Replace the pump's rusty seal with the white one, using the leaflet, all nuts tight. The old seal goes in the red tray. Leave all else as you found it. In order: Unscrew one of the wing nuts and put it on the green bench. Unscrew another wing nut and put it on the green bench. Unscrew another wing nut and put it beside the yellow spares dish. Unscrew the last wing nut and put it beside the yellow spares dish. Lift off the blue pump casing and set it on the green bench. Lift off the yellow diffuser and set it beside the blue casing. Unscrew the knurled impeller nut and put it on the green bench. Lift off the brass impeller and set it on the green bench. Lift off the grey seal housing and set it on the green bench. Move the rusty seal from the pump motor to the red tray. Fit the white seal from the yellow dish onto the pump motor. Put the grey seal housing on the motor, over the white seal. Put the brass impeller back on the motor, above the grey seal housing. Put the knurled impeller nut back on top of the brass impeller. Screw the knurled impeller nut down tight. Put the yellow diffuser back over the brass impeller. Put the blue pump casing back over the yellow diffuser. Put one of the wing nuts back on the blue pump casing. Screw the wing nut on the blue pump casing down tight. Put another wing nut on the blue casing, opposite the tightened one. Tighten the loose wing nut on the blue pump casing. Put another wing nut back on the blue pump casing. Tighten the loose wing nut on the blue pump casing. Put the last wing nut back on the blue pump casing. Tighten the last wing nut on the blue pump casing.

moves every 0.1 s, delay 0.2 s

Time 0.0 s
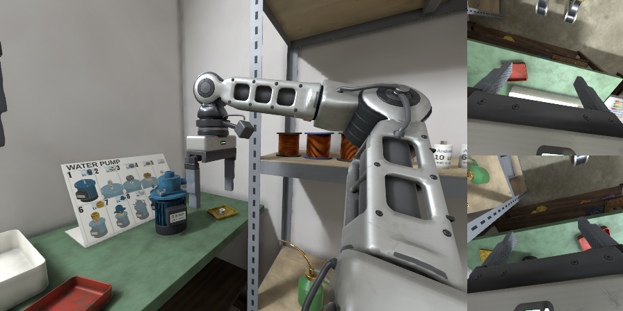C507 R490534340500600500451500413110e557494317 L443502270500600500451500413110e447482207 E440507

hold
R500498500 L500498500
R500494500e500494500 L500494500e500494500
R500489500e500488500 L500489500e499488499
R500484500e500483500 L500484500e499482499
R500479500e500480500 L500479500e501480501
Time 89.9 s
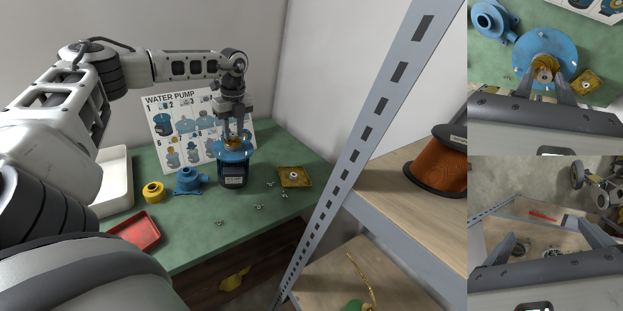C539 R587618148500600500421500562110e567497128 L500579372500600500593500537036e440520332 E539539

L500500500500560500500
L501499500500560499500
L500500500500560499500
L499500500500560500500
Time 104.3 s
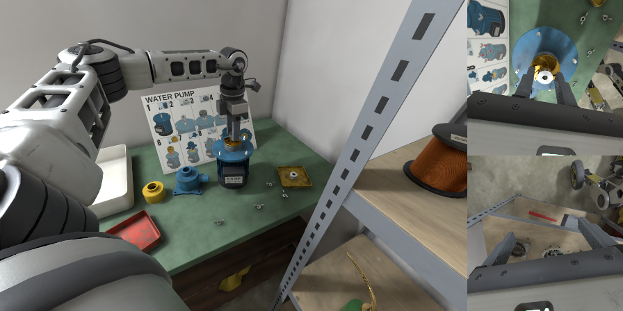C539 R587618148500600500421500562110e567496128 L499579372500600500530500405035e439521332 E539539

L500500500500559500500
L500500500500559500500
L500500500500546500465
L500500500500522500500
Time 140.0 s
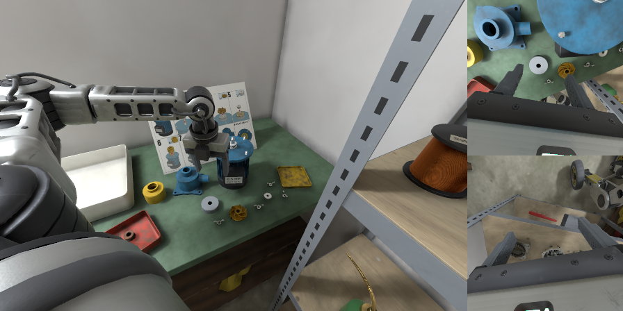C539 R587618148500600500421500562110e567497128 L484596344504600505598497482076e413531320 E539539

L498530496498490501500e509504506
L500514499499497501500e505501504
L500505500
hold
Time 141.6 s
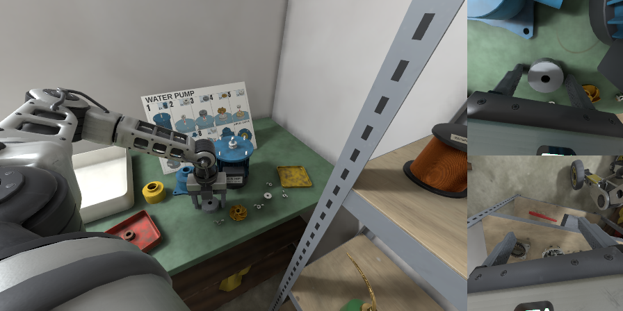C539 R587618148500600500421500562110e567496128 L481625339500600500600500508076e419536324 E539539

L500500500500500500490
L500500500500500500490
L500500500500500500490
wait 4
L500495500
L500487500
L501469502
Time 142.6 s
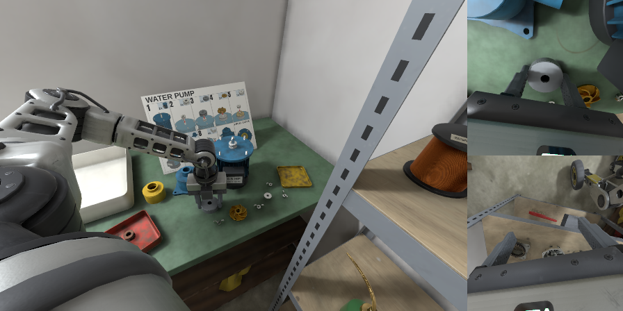C539 R587618148500600500421500562110e567496128 L481625339500600500600500508055e419536323 E539539

L502452504
L505442507
L507439512500500500500
L510439518
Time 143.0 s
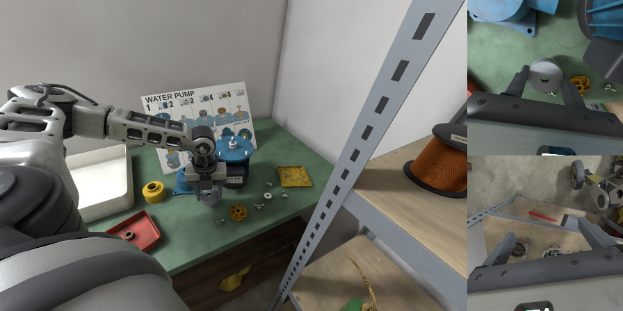C539 R587618148500600500421500562110e567496128 L481613340500600500600500508055e416533321 E539539

L513442524e513487508
L518447531e523484514
L522453537
L525463543
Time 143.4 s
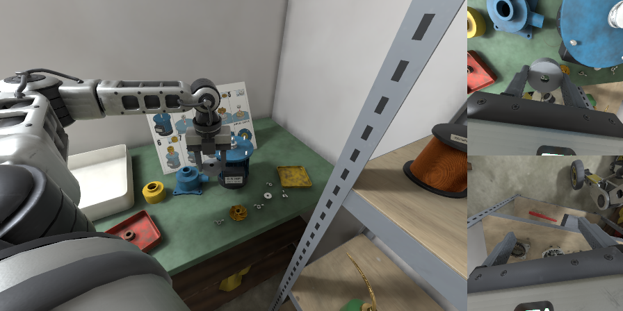C539 R587618148500600500421500562110e567497128 L485587347500600500600500508055e417529323 E539539

L526475546
L521494538
L515510527
L507514514
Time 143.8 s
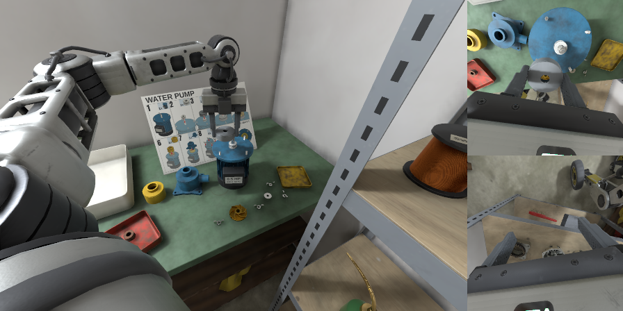C539 R587618148500600500421500562110e567496128 L495570365500600499600500508055e433523330 E539539

L502510505
L500505500
hold
hold
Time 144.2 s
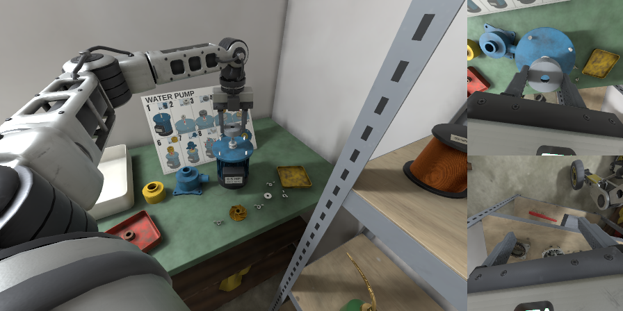C539 R587618148500600500421500562110e567496128 L499574372500600500600500508055e439524333 E539539

hold
L500505500
L500510500
L500515500
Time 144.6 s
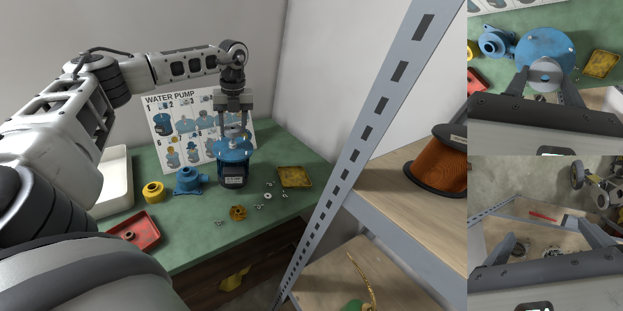C539 R587618148500600500421500562110e567496128 L499575372500600500600500508055e439524333 E539539

L500519500
L499519500
L500515500
L500509500
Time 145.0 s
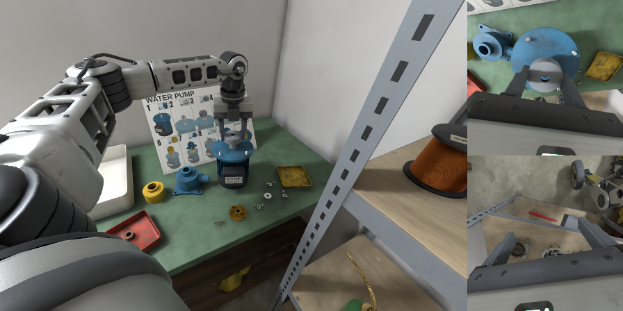C539 R587618148500600500421500562110e567496128 L499582372500600500600500508055e439526333 E539539

hold
hold
L499503499
L499502499
L500502498
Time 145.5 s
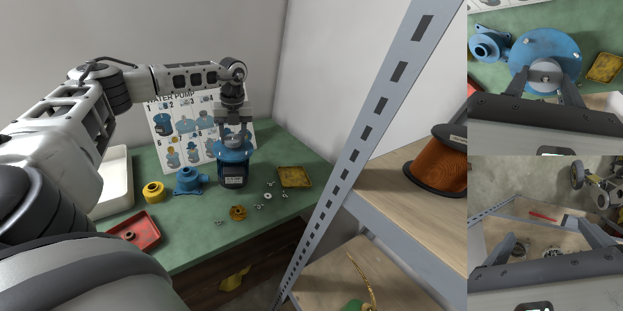C539 R587618149500600500421500562110e567497129 L499584372500600500600500508055e439528333 E539539

hold
L501502499
L502502501
L501502502
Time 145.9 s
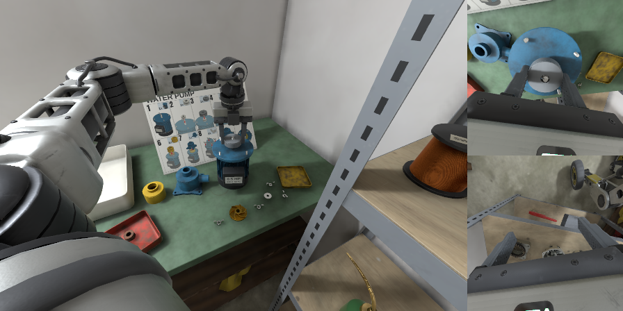C539 R587618149500600500421500562110e567497128 L500584372500600500600500508055e438528333 E539539

hold
L499499501
L498499501
hold
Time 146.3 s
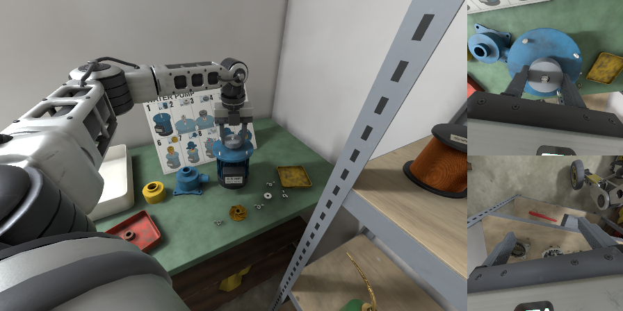C539 R587618148500600500421500562110e567496128 L500585372500600500600500508055e439528333 E539539

L498500500
L498500499
L499500498
L500501499
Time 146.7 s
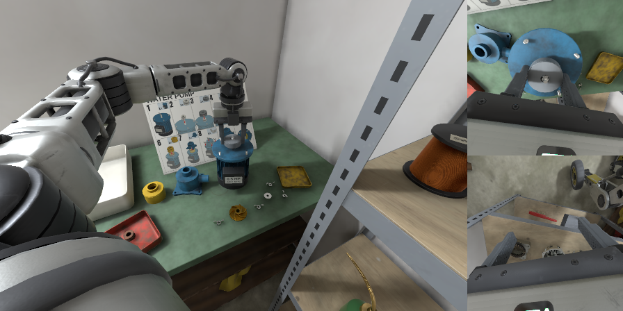C539 R587618148500600500421500562110e567496128 L499585372500600500600500508055e439528333 E539539

L500501500
L500501501
hold
hold
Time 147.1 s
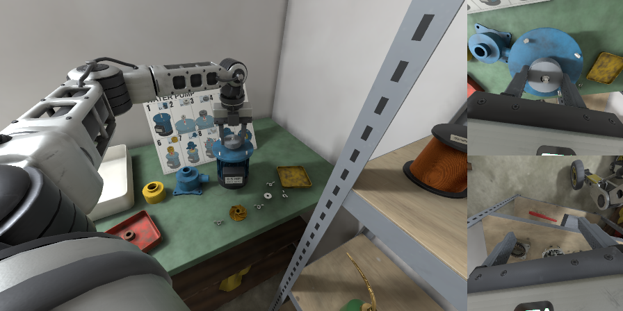C539 R587618148500600500421500562110e567496128 L499585372500600500600500508055e439528333 E539539

L500506500
L500511500
L500509500
L500503500500500500521
hold
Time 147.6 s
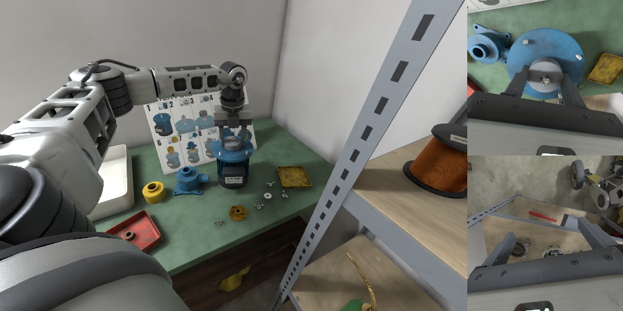C539 R587618148500600500421500562110e567496128 L499587372500600500600500508055e439529333 E539539

hold
hold
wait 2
L500490500
L500480500
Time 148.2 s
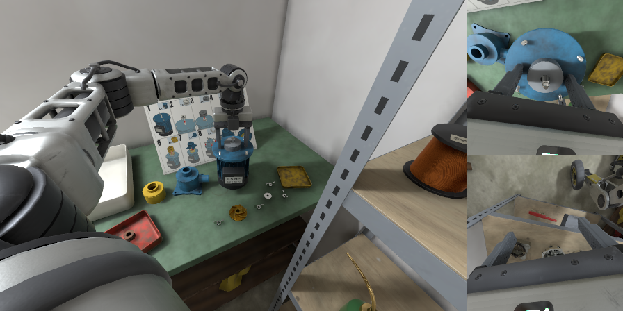C539 R587618148500600500421500562110e567496128 L499588372500600500600500508076e439529333 E539539

L501475500
L501477497500501500500
L502484486500507500500e495490498
L503494471500514500500e488495496
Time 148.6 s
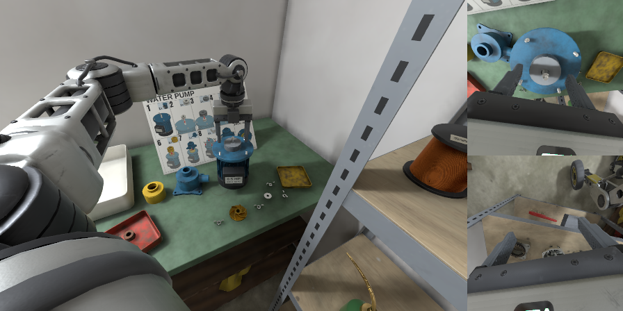C539 R587618148500600500421500562110e567496128 L499581372500600500600500508076e439527333 E539539

L504508456500520500500e484503495
L506521445500525500500e487507496
L506532445500528500500
L505540449499528500500
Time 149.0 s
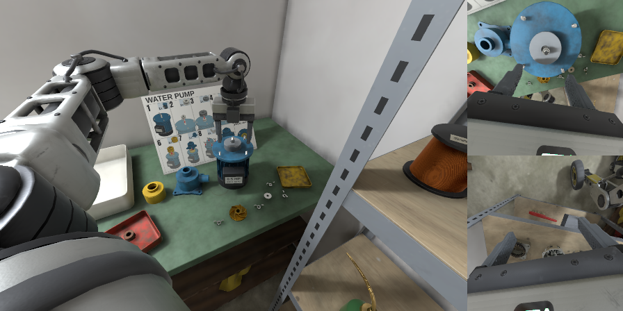C539 R587618148500600500421500562110e567496128 L501579360500600500599500489076e435525331 E539539

L504549458499528500500
L504554467499527500500
L503553478499524500500
L502546489500520500500
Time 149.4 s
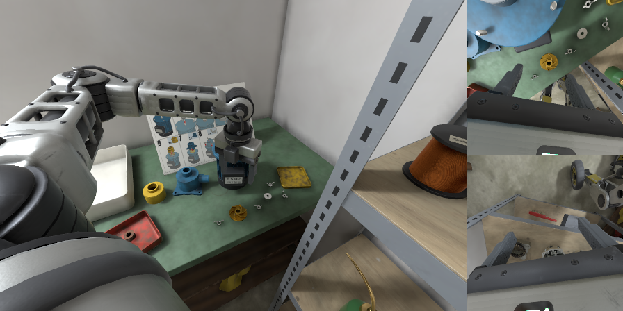C539 R587618148500600500421500562110e567497128 L503596339500600500586500450076e432531331 E539539

L500530496500512500500e506506502
L500515499e503502501
L500505501
hold
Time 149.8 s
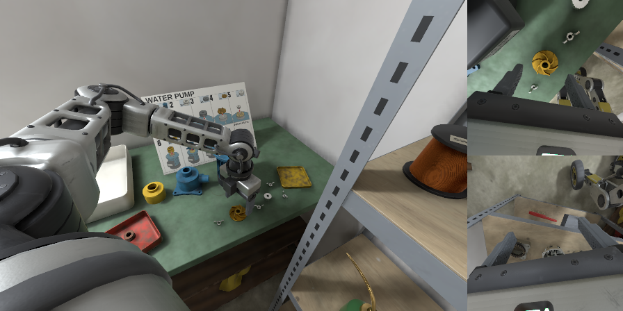C539 R587618148500600500421500562110e567496128 L504615332499600500568500427076e436537331 E539539

L500500500
hold
L500501500
L500509500
L500519500
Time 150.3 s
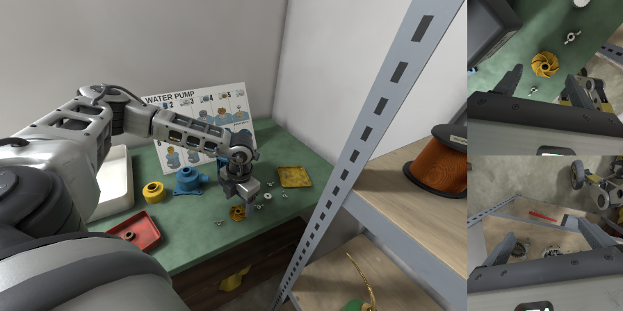C539 R587618148500600500421500562110e567497128 L504616332500600500568500427076e436537331 E539539

L500524500
L500522500
L500513500
hold
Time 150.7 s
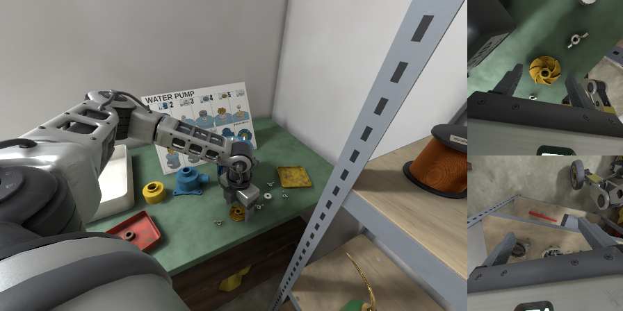C539 R587618148500600500421500562110e567497128 L504624332499600500568500427076e438540332 E539539

L500500500
L500500500500500499460
L500500500500500499460
L500500500500500500460
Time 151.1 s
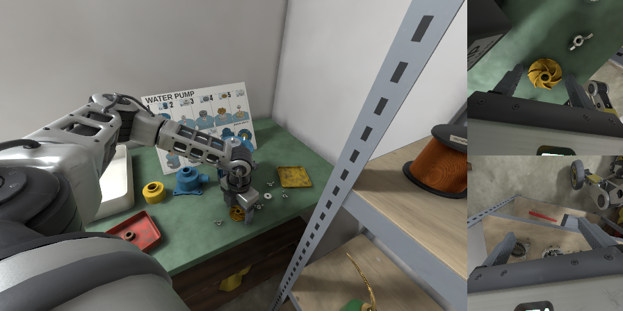C539 R587618148500600500421500562110e567497128 L504626332500600500568500427075e439542332 E539539

L500500500500500500490
L500500500500500500490
L500500500500500500490
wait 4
L500495500
L500487500
L500468502500499500500
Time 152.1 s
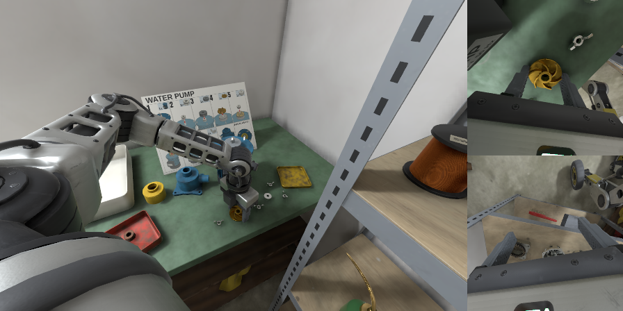C539 R587618148500600500421500562110e567497128 L504626332500600500568500427054e438542331 E539539

L499451504500498500500
L499440509500498500500e490475499
L499438515500498501500
L498438522500498501500
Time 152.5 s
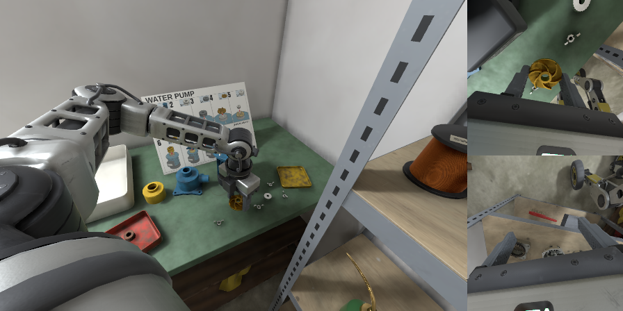C539 R587618148500600500421500562110e567497128 L504610334500600500570500428054e435537331 E539539

L497441529500497500500
L496447537500497500500
L495453544500498500500
L495464552500498500500
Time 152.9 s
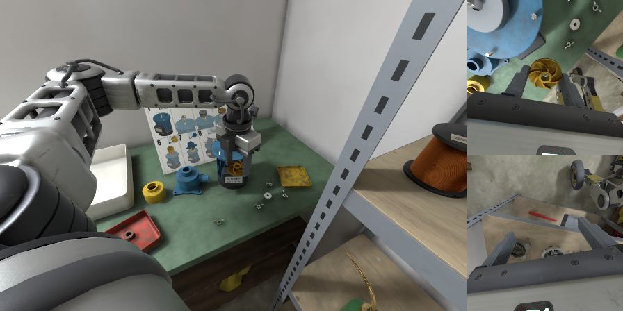C539 R587618148500600500421500562110e567496128 L503584344500600500572500431054e432527330 E539539

L494476555500497500500
L495494545
L497509531501499500500
L498514516
